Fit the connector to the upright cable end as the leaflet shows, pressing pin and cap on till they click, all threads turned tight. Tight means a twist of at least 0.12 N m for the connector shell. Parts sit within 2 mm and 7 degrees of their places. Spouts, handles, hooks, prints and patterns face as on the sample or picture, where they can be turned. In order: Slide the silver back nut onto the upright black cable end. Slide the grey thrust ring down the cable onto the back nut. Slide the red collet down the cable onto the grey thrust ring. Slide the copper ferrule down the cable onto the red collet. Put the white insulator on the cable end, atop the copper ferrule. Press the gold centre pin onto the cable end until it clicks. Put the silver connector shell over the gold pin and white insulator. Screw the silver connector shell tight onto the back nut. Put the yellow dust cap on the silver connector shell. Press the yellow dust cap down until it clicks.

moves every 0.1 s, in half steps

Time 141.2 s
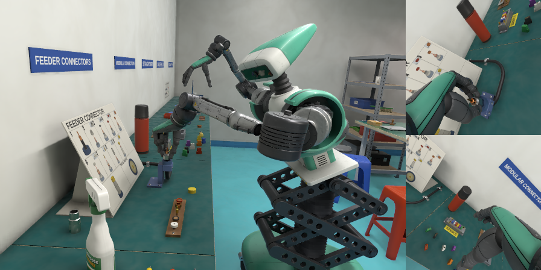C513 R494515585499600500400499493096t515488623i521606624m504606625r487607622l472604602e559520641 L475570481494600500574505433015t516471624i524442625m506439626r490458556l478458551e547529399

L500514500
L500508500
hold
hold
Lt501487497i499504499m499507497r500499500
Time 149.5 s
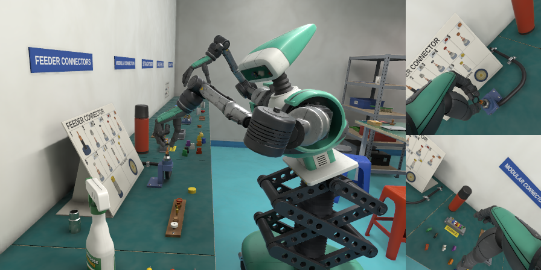C513 R493515585500600499400499493096t515488623i521606624m504606625r487607622l472604602e559520641 L475561481500600500598500481011t515466625i523439626m507440625r490458559l478459553e540528403

L500500503
hold
hold
L501504498502500501500
L501510498504500501500
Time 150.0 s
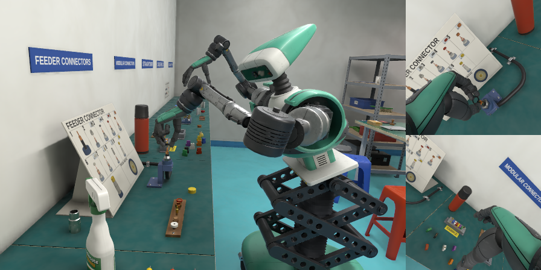C513 R493515585500600499400499493096t515488623i521606624m504606625r487607622l472604602e559520641 L475561481500600500598500481011t515466625i523439626m507440625r490458559l478459553e540528403

L501518498506500502500
L501522496506500502500
L502524497
L501524498
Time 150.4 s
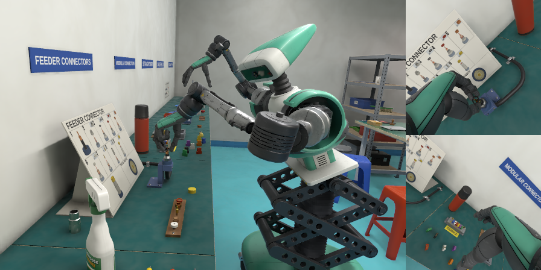C513 R493515585500600499400499493096t515488623i521606624m504606625r487607622l472604602e559520641 L475565480499600504598502481011t515466625i523439626m507440625r490458559l478459553e543531402

L500524500
L500522500e502502497
L500516500
L500510500
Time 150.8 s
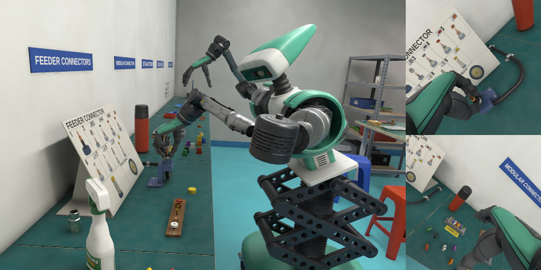C513 R493516585500600499400500493096t515488623i521606624m504606625r487607622l472604602e559521640 L475570480499600504598502481011t515466625i523439626m507440625r490458559l478459553e543532401

L500504500
hold
hold
hold
L500502500t501497499i500502499m500501499
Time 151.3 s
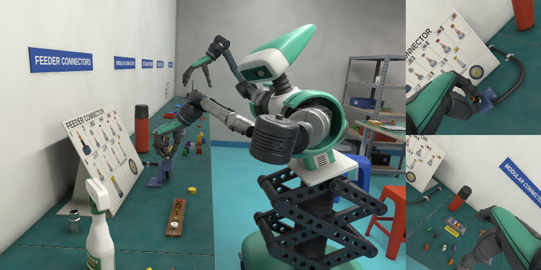C513 R494515585499600499400499493096t515488623i521606624m504606625r487607622l472604602e559521640 L475570481499600504598502481011t515466625i523440626m507440625r490458559l478459553e543532401

L500504500t500499500i500499500m500500501
Lt500501500m500499500
L500500500t500501500i500498500m500498500
Lt500502500i500498500m500497500
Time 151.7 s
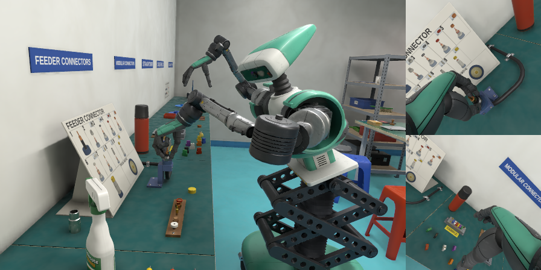C513 R494515585500600499400499493096t515488623i521606624m504606625r487607622l472604602e559521640 L475570480499600504598502481014t515468625i524438626m507438625r490458559l478459553e543532401

L502494501t500503500i500497500m500497500
L502484501t500509499i500493500m500492500r500500502l500501502
L501472498t500507500m500495500r500502503l500501504
L503450492m500496500r500502504
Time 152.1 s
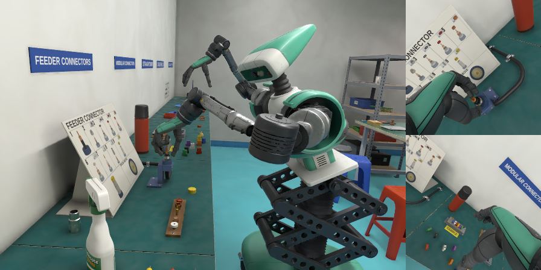C513 R493515585500600499400499493096t515488623i521606624m504606625r487607622l472604602e559521640 L475568481499600504598502481027t515474624i524432626m507432625r490459560l478460555e543531401

L508432483r500502503l500500503
L515420464r500500502
L522420447r500500502l500500502e540472477
L527422433500500497500
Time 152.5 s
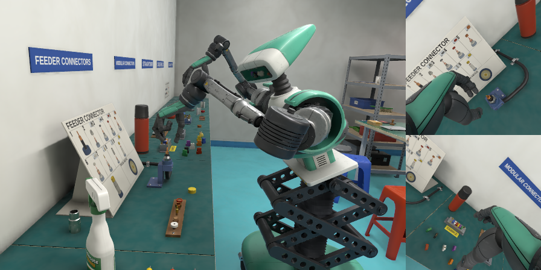C513 R493515585500600499400499493096t515488623i521606624m504606625r487607622l472604602e559521640 L478553474498600504598502481030t514476625i524431626m507431625r490460564l478460558e547527398

L531424426r500500502
L530426423498500499500r500499502l501501501
L530428423
L531448421498500499500
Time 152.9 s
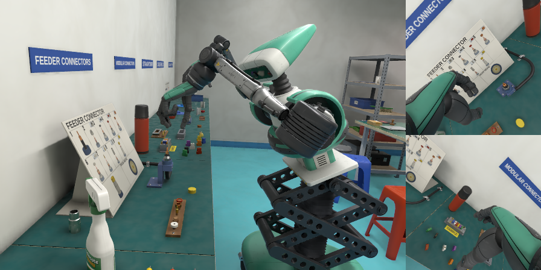C513 R493515585500600499400499493096t515488623i521606624m504606625r487607622l472604602e559521641 L484538458499600503598502481030t514476625i524431626m507431625r490460566l479461559e558524393

L530478423
L523524440498500499500
L516564459
L508586476
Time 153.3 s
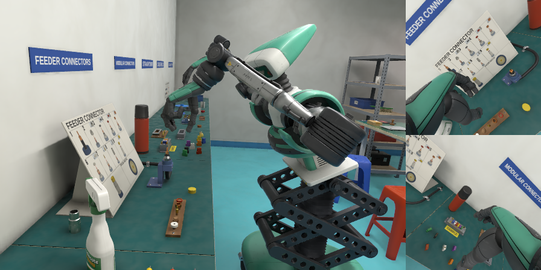C513 R494515585500600499400499493096t515488623i521606624m504606625r487607622l472604602e559521641 L488541446499600502598501481030t514476625i524431626m507431625r490460566l479461559e571527389

L505588484498500499500
L503586490
L503582492498500499500
L502582494
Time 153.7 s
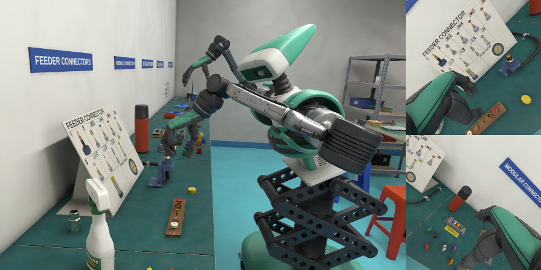C513 R494515585500600499400499493096t515488623i521606624m504606625r487607622l472604602e559521641 L489556443500600501598500481030t514476625i524431626m507431625r490460566l479461559e578530388

L501580496497500500500
L500578497
L501576498
L501574498
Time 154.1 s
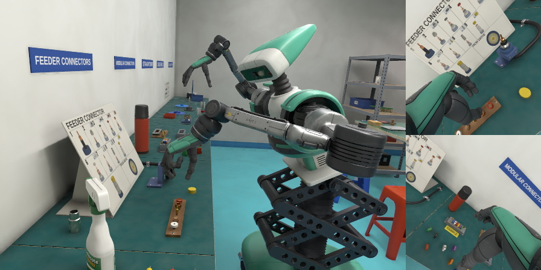C513 R493515585499600499400499493096t515488623i521606624m504606625r487607622l472604602e559521641 L490573442500600500598500481030t514476625i524431626m507431625r490460566l479461559e581532387

L501570498
L500556500
L500536500
L500518500
